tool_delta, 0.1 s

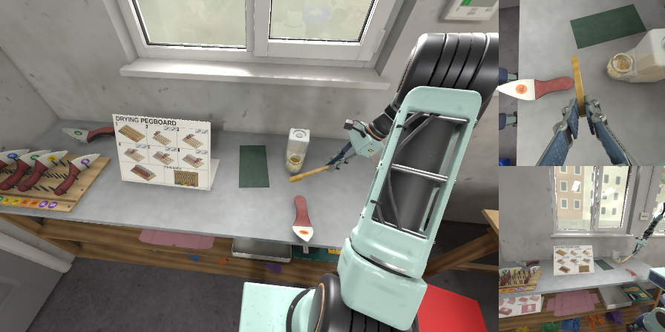R 312 580 509, -42 90 5, 0 -6 100, 13. Base. Head 6 49. Camera 762, 0 75 66, 100 0 0

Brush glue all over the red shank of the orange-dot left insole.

R475468520500518503496 E499500
